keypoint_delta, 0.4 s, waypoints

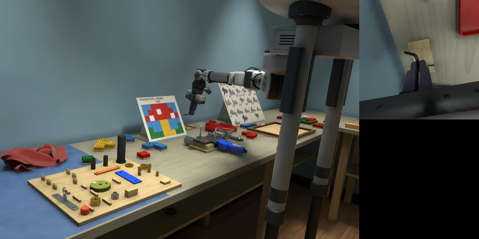R 90 303 1673, -16 98 14, 72 22 -66, 5. Base. Camera 397, 1 20 98, 100 -7 0

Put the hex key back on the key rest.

R500533500503501499496499505
